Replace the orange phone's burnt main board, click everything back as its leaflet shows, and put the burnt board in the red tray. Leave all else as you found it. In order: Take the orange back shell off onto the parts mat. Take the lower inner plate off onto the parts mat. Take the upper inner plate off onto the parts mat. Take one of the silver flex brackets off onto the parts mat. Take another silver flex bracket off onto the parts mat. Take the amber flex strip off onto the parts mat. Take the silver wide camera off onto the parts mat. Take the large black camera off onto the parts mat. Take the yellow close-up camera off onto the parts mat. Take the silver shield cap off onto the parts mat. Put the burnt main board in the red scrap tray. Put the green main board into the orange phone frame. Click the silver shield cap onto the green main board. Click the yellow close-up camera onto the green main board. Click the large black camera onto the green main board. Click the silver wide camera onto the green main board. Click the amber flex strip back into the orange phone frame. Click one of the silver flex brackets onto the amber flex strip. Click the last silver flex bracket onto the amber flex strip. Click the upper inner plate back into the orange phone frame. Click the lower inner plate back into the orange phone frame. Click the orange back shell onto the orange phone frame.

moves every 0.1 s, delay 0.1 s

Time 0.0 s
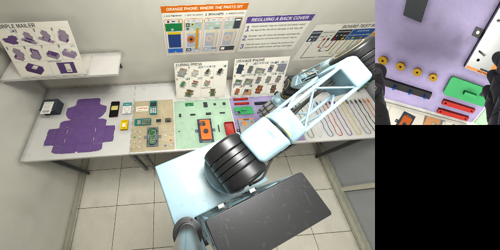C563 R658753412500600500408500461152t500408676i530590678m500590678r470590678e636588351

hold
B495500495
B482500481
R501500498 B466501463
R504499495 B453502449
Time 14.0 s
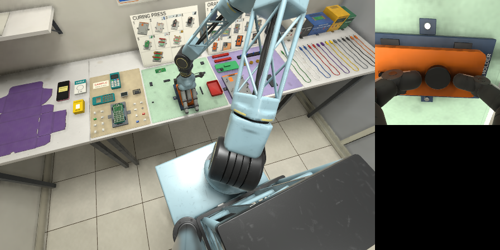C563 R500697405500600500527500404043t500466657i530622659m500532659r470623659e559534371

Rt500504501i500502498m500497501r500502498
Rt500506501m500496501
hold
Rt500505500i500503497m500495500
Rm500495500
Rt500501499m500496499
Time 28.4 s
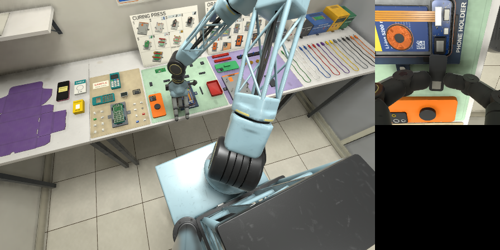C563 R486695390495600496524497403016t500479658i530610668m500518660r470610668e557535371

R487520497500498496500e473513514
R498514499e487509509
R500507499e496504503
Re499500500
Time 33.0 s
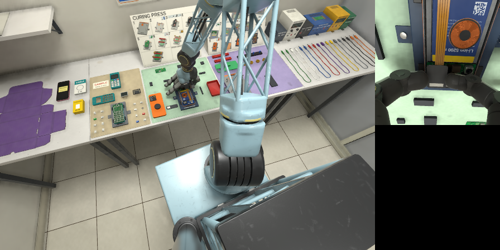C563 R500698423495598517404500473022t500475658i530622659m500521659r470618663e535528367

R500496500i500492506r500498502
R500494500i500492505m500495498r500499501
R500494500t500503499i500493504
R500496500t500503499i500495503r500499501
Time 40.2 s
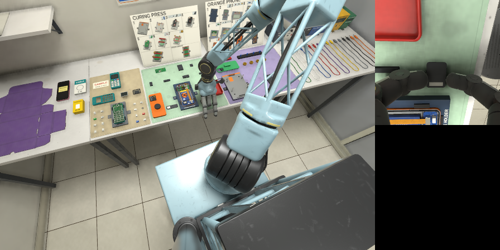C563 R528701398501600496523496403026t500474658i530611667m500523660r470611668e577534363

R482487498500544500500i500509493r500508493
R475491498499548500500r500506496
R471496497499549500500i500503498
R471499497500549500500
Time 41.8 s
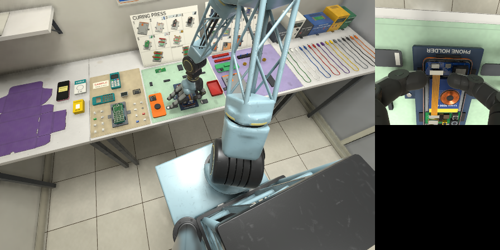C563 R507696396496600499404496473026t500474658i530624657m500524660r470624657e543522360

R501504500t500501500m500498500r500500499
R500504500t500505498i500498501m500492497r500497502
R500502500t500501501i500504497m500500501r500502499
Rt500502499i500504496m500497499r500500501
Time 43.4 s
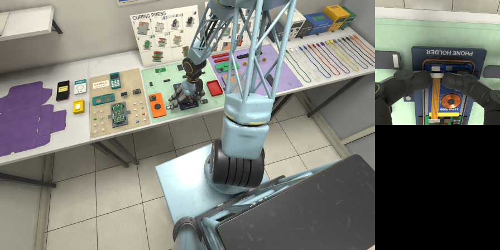C563 R507698396496600499404496473013t500480658i530620661m500516660r470615665e542523362

R500498500i500492506r500496503
R500497500i500492506r500496502
R500495500i500492505r500497502
R500496500i500492505r500497502
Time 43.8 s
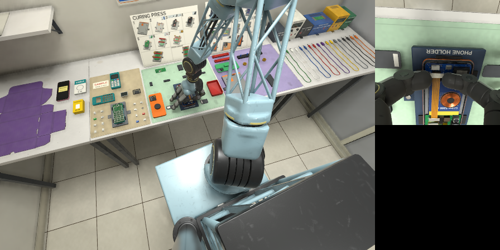C563 R507697396496600499404496473013t500480658i530609669m500516660r470609670e543523361

R501495500i500493504r500495503
R501496500i500493504r500497502
hold
Ri500495502r500498501
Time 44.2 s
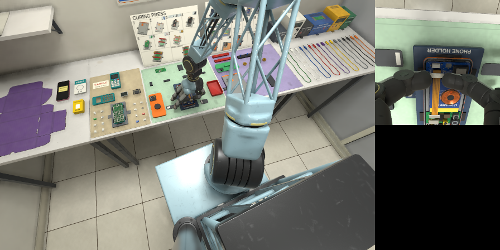C563 R507696396496600499404496473013t500480658i530601674m500516660r470606672e543522360

Rr500499500
Ri500497501m500493497r500499500
R499499501i500497501m500494497r500498501
R495496509t500503499i500501500m500495498
R490493519i500505498m500496498r500499500
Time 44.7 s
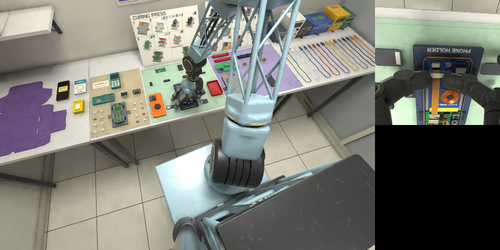C563 R507696396496600499404496473013t500480658i530596676m500516660r470603673e543522360

R483495533t500502499i500509496r500503498e504510513
R479498543i500509495m500497499r500506496
R476501549i500509494r500508495
R475500550i500508495r500508495
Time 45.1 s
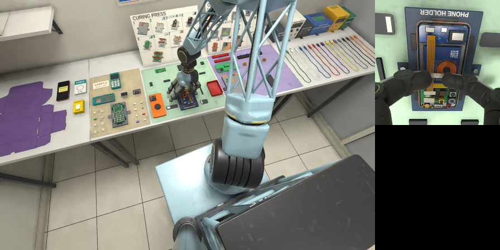C563 R500694410496600499404496473013t500480658i530606671m500516660r470606671e544526364

R474500550i500507495m500498499r500507496
R474502550i500505496r500505496
R478510544500501501500i500504497r500503497
R482518535i500504498r500503498
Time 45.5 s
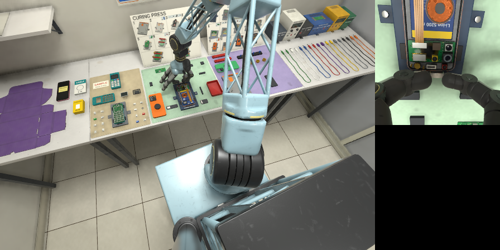C563 R489695432496600498404495473013t500480658i530614665m500516660r470614665e541538377

R490522521i500503498r500503498
R496520508
R500512500
Rt500501499i500501499r500501499
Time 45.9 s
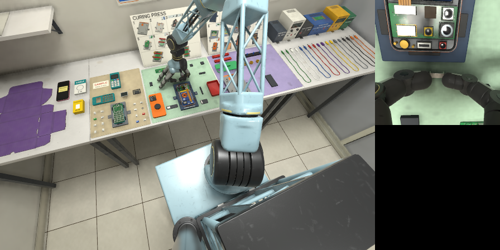C563 R486703438495600497404495474013t500480658i530617664m500516660r470617664e539545382

hold
R500500500
hold
Rt500501500m500499500
R500501500t500500501m500500501
Rt500499500m500501500
R500499500
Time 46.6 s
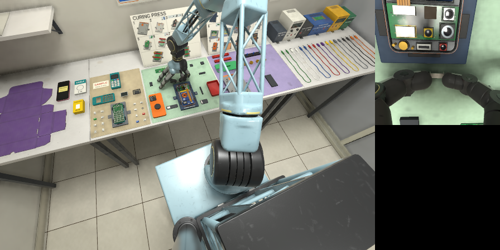C563 R486703438495600498404495474013t500480658i530617663m500516661r470618663e538545382

R501494499t500498500m500502500
R501486499t500497500i500501499m500504500r500501499
R506481492i500504497r500504497
R515480481i500505496r500505496
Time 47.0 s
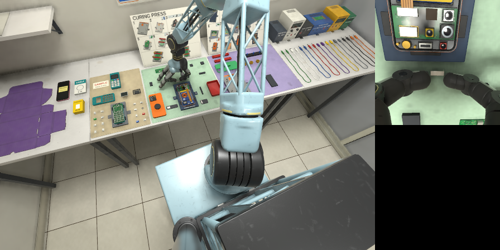C563 R487700438495600499404495474018t500478658i530618662m500519661r470618662e539544381

R524486469500500499500i500505496r500505496
R529492465r500503497
R526499467i500502498r500502498
R520503475
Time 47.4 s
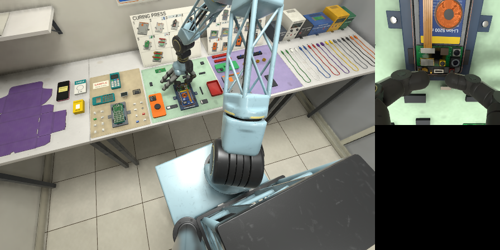C563 R496695426496600499404496474021t500477658i530623658m500521661r470623658e543534373

R513504485i500501499r500501499
hold
hold
R500500500
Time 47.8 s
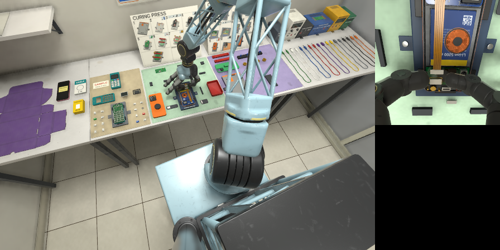C563 R500696420496600499404496474021t500476658i530624657m500521661r470624657e545531370

hold
Rt500501500
R500503500500499500500
R500506499
R500507499
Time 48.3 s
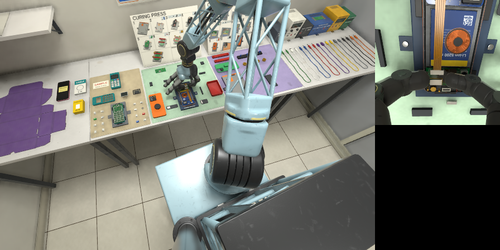C563 R500697420496600499404496473020t500477658i530624657m500521661r470624657e545532370

R500506500
R500503500
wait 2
Rt500503500m500497500
Rt500505500m500495500
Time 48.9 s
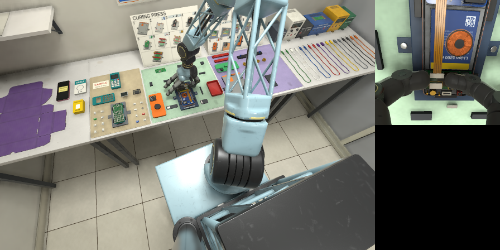C563 R500698420496600499404495473020t500477658i530624657m500521660r470624657e545533372

hold
Rt500504500m500495501
Rt500499499m500499500
Rt500501498i500497503m500496498r500497503
Rt500503497i500493506m500494496r500493506
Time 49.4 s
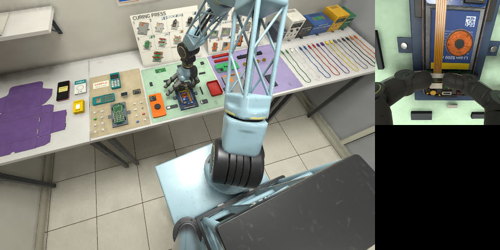C563 R500698420496600499404496473013t500480659i530624657m500517661r470624657e545533372

Ri500493506r500493506
Rt500505498i500492506m500493497r500492506
R500499500i500492506r500492506
R500497500i500492506r500492506
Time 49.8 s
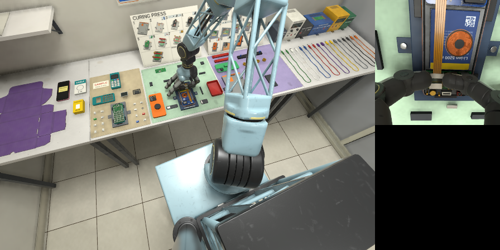C563 R500698420496600499404496473013t500480658i530616664m500517660r470616664e545533372

R500496500t500504498i500492505r500492505
R500495500t500505498i500492505r500492505
R500495500i500492505r500492505
R500496500i500492505r500492505
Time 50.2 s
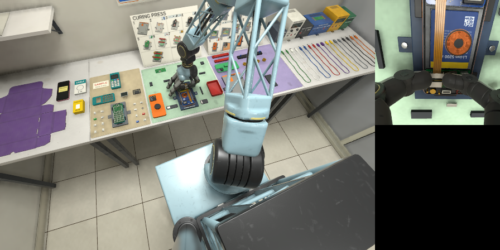C563 R500697420496600499404496473013t500480658i530607670m500517660r470607670e545532371

Rr500493504
hold
hold
R490496503t500504498m500494498
